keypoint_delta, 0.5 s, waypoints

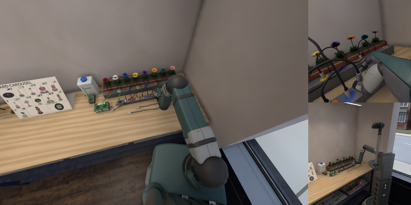R -17 819 639, -70 53 47, 53 -4 84, 3, tips 18 34 106, 20 57 108, 6 45 62. Base. Head 10 57. Camera 893, 0 84 54, 100 0 0

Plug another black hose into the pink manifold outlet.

R502514501502499503498501495t501507497i501491495m500500500 B500500500
